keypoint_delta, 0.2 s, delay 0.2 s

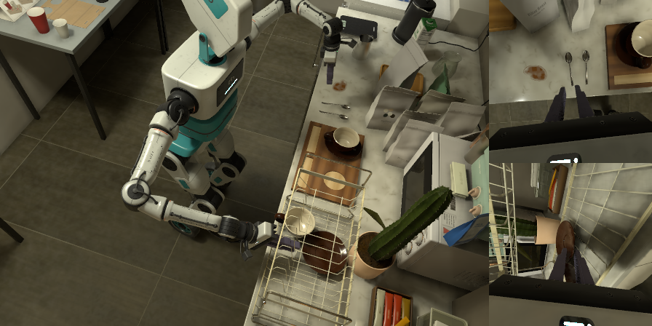R 242 1169 470, 88 48 -4, -48 88 2, 20. L 452 1090 1231, 20 98 -5, -25 0 -97, 24. Base. Camera 1238, 5 82 57, 100 -6 0

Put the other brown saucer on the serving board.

R529524499501498498502498498 L500500500 B500500500
